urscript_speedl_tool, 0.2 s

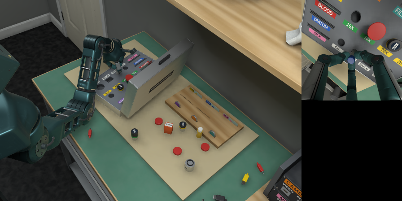R -136 950 1052, 11 97 22, -61 23 -76, 12, tips 0 -14 152, 13 7 152, -12 7 152. Base. Camera 1900, 1 75 67, 100 -1 0

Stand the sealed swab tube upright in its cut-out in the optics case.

speedl(in_tool([0.002, 0.008, 0.034, 0.00, 0.00, 0.00]), a=5)
rq_move(254)
set_thumb([0.000, 0.000, 0.000])
set_index([0.000, 0.000, 0.000])
set_middle([0.000, 0.000, 0.000])
set_base([0.000, 0.000, 0.00])
